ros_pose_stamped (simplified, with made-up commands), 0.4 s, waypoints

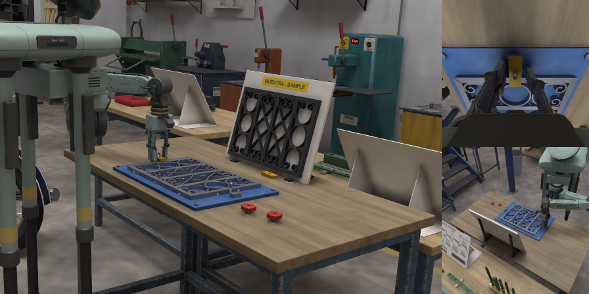R 514 -38 886, 0 0 -100, 97 -25 0, 38. Base. Camera -885 -1420 1359, 77 60 -22, 63 -78 4
pose: {position: {x: 0.5137, y: -0.0380, z: 0.8860}, orientation: {x: -0.792, y: -0.611, z: 0.001, w: 0.001}}
gripper: {position: 0.0378}
base: {forward: 0.0000, left: 0.0000, turn_left: 0.000}

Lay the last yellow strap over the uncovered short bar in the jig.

pose: {position: {x: 0.5142, y: -0.0389, z: 0.8981}, orientation: {x: -0.792, y: -0.611, z: 0.002, w: 0.001}}
gripper: {position: 0.0739}
base: {forward: 0.0000, left: -0.0001, turn_left: 0.000}
